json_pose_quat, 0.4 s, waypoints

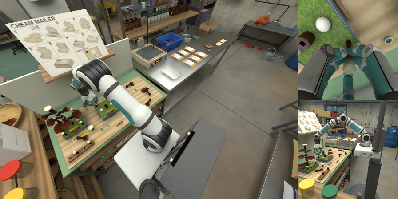R 682 95 112, 2 -2 -100, 99 -10 2, 9, tips 0 -11 146, 12 -3 146, 8 11 147, -8 11 146, -11 -3 147. Base. Camera -8 133 856, 39 -44 -81, -74 -67 0
{"arm": {"position": [0.682, 0.095, 0.112], "rotation": [0.014, 0.742, 0.670, 0.003], "gripper": 0.009, "thumb": [0.000, -0.011, 0.146], "index": [0.012, -0.003, 0.146], "middle": [0.008, 0.011, 0.147], "ring": [-0.008, 0.011, 0.146], "little": [-0.011, -0.003, 0.147]}, "base": [0.000, 0.000, 0.000]}

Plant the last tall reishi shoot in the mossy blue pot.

{"arm": {"position": [0.682, 0.096, 0.110], "thumb": [0.000, -0.012, 0.146], "index": [0.013, -0.004, 0.146], "middle": [0.008, 0.012, 0.147], "ring": [-0.008, 0.012, 0.146], "little": [-0.012, -0.003, 0.147]}}
